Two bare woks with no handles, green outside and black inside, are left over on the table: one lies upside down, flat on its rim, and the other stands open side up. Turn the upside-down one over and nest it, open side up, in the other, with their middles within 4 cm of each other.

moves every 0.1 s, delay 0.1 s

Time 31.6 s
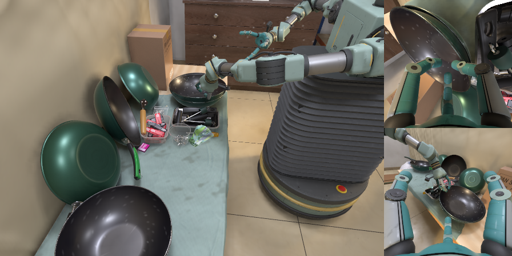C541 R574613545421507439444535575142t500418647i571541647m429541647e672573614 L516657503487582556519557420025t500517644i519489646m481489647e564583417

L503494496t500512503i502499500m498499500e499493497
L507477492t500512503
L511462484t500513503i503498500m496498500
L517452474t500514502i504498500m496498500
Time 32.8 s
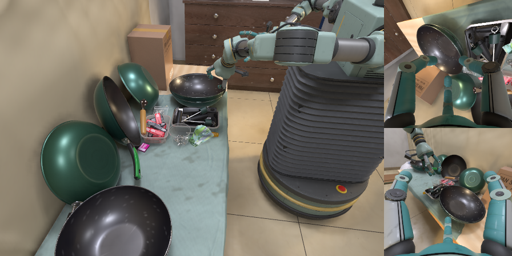C541 R574613545421507439444535575142t500418647i571541647m429541647e672573614 L531628485486582556519557420050t500533647i528484646m472484647e566554392

hold
hold
hold
hold
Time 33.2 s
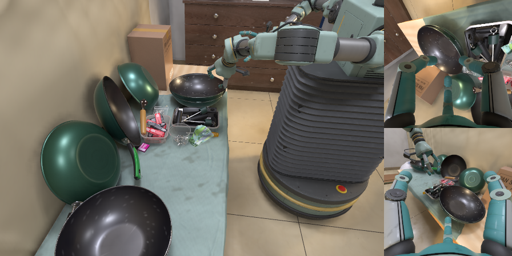C541 R574613545421507439444535575142t500418647i571541647m429541647e672573614 L531627485487582555519557420050t500533647i528484646m472484647e566554392

hold
hold
hold
hold
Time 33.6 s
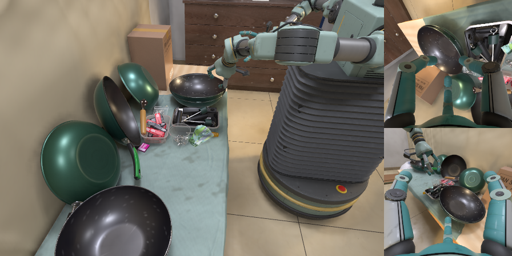C541 R574613545421507439444535575142t500418647i571541647m429541647e672573614 L531627485487582555519557420050t500533647i528484646m472484647e566554392

done
